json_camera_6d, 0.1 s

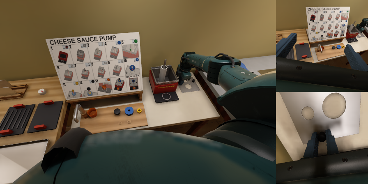R 297 -68 848, 4 61 79, 16 78 -60, 18. L -378 38 110, 20 -46 87, 97 23 -10, 110. Base. Head -25 52. Camera 642, 0 -62 -79
{"right": {"position": [0.297, -0.068, 0.848], "rotation": [0.987, -0.148, 0.066, 0.158, 0.781, -0.605], "gripper": 0.018}, "left": {"position": [-0.378, 0.038, 0.110], "rotation": [0.148, -0.861, -0.486, 0.969, 0.225, -0.103], "gripper": 0.110}, "base": [0.000, 0.000, 0.000], "head": [-0.437, 0.908]}

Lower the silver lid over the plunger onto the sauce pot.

{"right": {"position": [0.297, -0.066, 0.849], "rotation": [0.987, -0.151, 0.064, 0.158, 0.780, -0.606], "gripper": 0.009}, "left": {"position": [-0.378, 0.038, 0.110], "rotation": [0.148, -0.862, -0.485, 0.969, 0.225, -0.103], "gripper": 0.110}, "base": [0.000, 0.000, 0.000], "head": [-0.437, 0.908]}
